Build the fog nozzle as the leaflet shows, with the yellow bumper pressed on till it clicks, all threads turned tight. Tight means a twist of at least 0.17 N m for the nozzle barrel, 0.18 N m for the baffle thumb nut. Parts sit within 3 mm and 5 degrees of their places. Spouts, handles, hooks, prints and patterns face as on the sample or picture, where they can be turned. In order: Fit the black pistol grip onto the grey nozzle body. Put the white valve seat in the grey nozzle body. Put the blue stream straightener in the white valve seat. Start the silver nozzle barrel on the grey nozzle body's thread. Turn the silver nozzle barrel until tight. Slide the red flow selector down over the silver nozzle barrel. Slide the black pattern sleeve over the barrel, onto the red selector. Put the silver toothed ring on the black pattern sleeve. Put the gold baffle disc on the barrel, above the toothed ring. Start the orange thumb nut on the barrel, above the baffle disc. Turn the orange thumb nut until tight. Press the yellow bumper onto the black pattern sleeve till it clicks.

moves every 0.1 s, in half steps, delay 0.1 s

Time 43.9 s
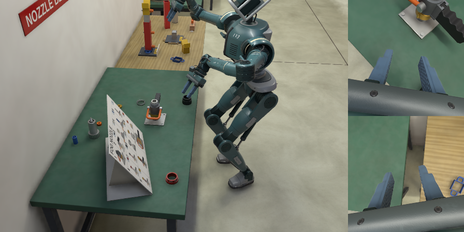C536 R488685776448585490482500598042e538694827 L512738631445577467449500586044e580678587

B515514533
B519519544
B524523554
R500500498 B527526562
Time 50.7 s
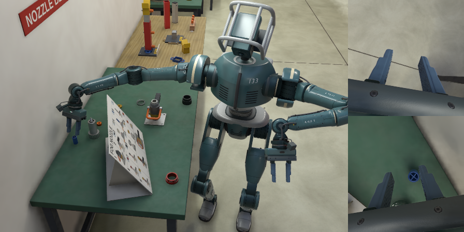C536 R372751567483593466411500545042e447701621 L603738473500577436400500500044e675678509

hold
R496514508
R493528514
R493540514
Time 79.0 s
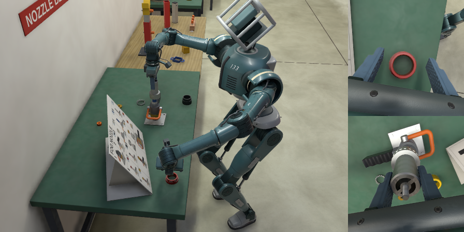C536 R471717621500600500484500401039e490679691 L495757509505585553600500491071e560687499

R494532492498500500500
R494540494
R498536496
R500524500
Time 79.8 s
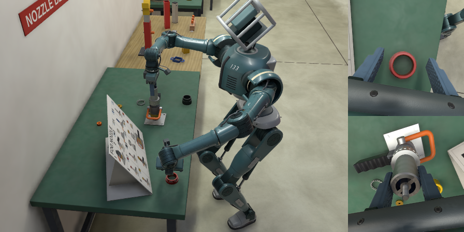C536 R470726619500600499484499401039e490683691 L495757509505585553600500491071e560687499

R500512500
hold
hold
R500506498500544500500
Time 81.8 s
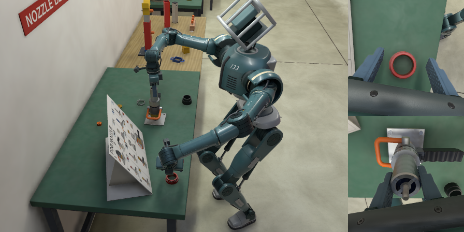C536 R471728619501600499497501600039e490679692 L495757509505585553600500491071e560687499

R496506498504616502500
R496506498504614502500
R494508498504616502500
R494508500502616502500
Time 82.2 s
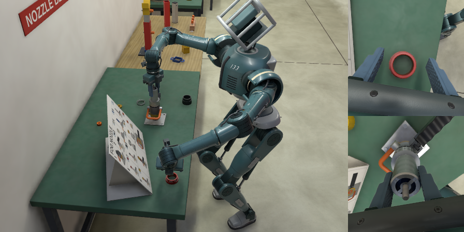C536 R471728619501600499570500571039e491678692 L495757509505585553600500491071e560687499

R494508500502608500500e502486496
R496506500502570500500
hold
R496506500502506500500
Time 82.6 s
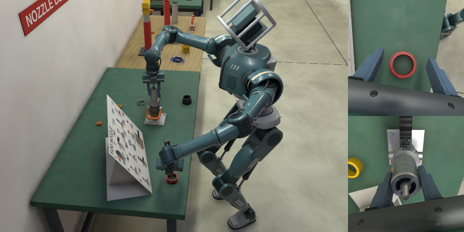C536 R471728619501600499600499509039e491675691 L495757509505585553600500491071e560687499

hold
R496508500502502500511
hold
hold
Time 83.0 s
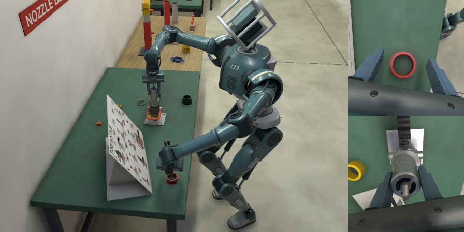C536 R471729619501600500600499506045e491675691 L495757509505585553600500491071e560687499

R500500500
R502498502500492500500
R500498500500454500500
R500500500500414500500
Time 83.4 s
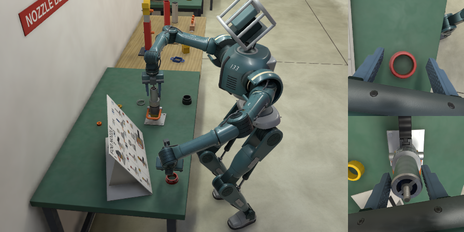C536 R471729619501600500599499512050e491675691 L495757509505585553600500491071e560687499

R500500500500394498500
R500500502502390498500
R500500500502390498500
R500500498500386498500
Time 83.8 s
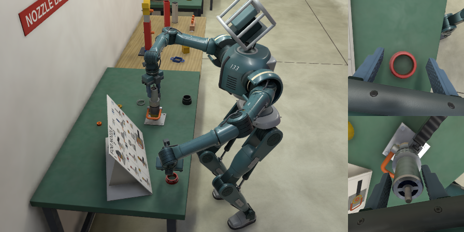C536 R470729619501600501565499576050e490677691 L495757509505585553600500491071e560687499

R500498500500388498500
R500498502500390500500
R500500500500388500500
R500500500500386498500
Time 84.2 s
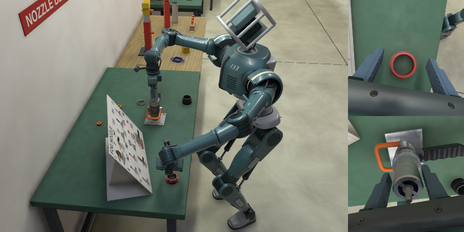C536 R471729619500600501491499600050e490679691 L495757509505585553600500491071e560687499

R500500500500388498500e500500500
R500500500502390498500
R500500500502388498500
R500498500500386498500
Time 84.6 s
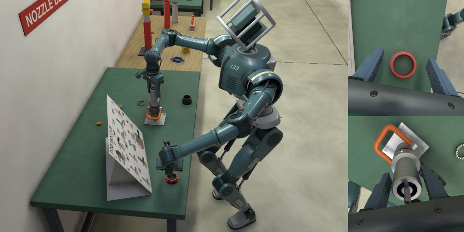C536 R471729619499600501422499563050e490680691 L495757509505585553600500491071e560687499

R500500500500388498500
R500500500500390498500
R500500500500388498500
R500498500500386498500
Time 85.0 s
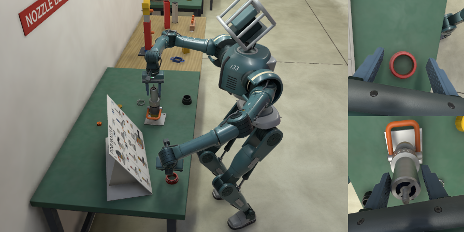C536 R470729619499600500401499488050e490682691 L495757509505585553600500491071e560687499

R500498500500386500500
R502500500500388500500
R502500500502388498500e500500500
R500500500502388498500
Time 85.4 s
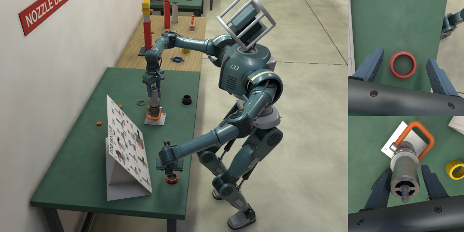C536 R471728619499600499440499420050e490684692 L495757509505585553600500491071e560687499

R500498500500388498500
R500500500500388498500
R500500500500388498500
R500500500502396498500
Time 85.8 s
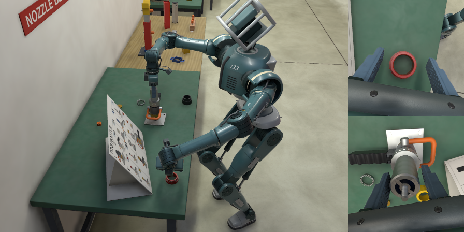C536 R471728619500600499516499401050e490684692 L495757509505585553600500491071e560687499

R500500500502432500500
R500500500500472500500
hold
hold
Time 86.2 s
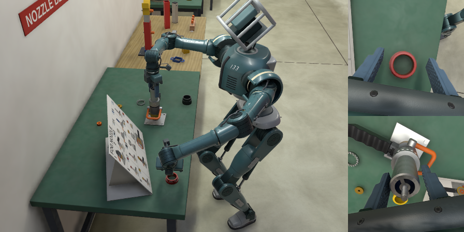C536 R471728619500600499554499416050e489685691 L495757509505585553600500491071e560687499

R500500500500502500460
R500500500500502500460
R500500500500500500460
R500500500500500500460
R500500498500500500490
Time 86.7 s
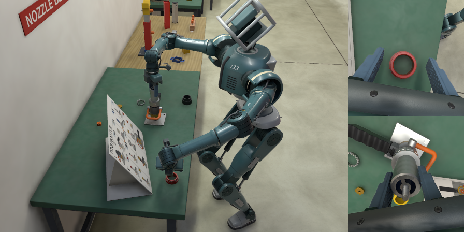C536 R471728619501600499553499415040e489685691 L495757509505585553600500491071e560687499

R500500498500500500490
R500500498500508500490
R500500498500544500500
R500500498500584502500e502492504
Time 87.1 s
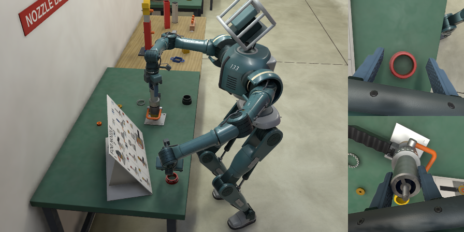C536 R471728619501600499549499413039e489685691 L495757509505585553600500491071e560687499

R500500498500608502500
R500500498500614502500
R500500498500614504500
R500500498500612504500
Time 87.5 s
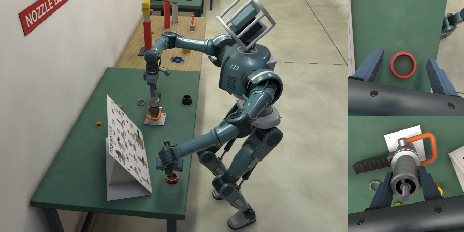C536 R471728620501600499477499403039e490684691 L495757509505585553600500491071e560687499

R500500496500612504500e502488502
R500500496500614504500
R500500496500614504500
R500500496500614504500
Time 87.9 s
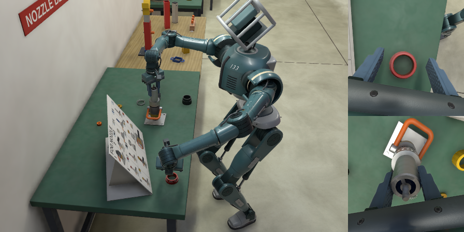C536 R471728620500600500414500449039e490683692 L495757509505585553600500491071e560687499

R500500496500612504500
R498500496500612504500
R498500496500614504500
R498500496502614506500e502484498
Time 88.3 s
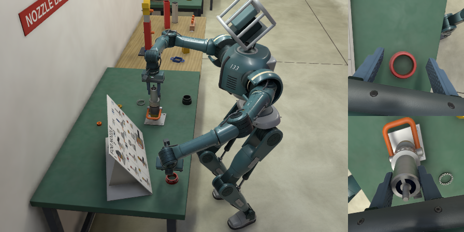C536 R471728620501600500403501525039e490682692 L495757509505585553600500491071e560687499

R496500496502614506500
R496500496502614506500
R496500498502614506500
R496500498504614506500
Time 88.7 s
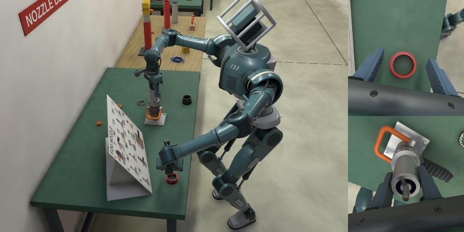C536 R471729620502600500452501588039e490680692 L495757509505585553600500491071e560687499

R496500498504612504500
R496500498504614504500
R496500500504614504500e502482496
R496500500504614504500
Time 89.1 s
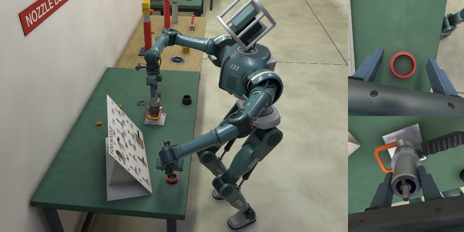C536 R471729619501600499529501596039e490680692 L495757509505585553600500491071e560687499

R496500500504614502500
R496500500504614502500
R498500500504614502500
R498500500502606500500
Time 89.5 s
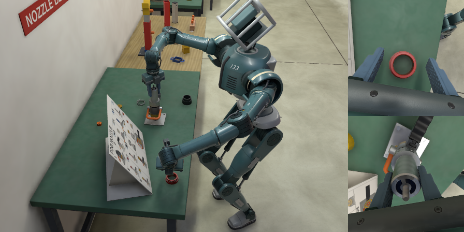C536 R471729619501600499589500546039e491677692 L495757509505585553600500491071e560687499

R498500500502568500500
R498500502502528500500
hold
hold
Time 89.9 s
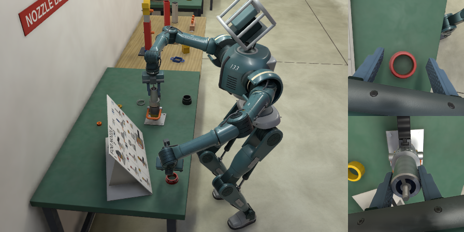C536 R471729619501600499600499506039e491676692 L495757509505585553600500491071e560687499

R498500500502498500511
hold
hold
hold
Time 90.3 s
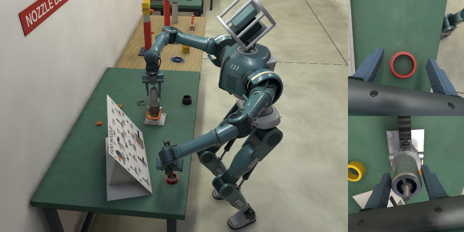C536 R471729619501600500600499507050e491676691 L495757509505585553600500491071e560687499

R502500502500492500500
R500500502500456500500
R500500500500416498500
R500500500502392498500
